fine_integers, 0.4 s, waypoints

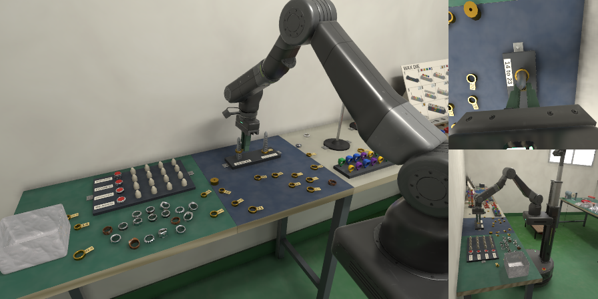R 670 175 861, -1 9 -100, 99 13 0, 13. Base. Camera -235 500 1358, 86 -23 -47, -27 -96 -3
66988,17485,86112,-20327,-23065,-883,1276,0,0,0

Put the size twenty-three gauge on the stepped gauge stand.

66962,17432,83045,-20335,-23077,-915,0,-1,23,0
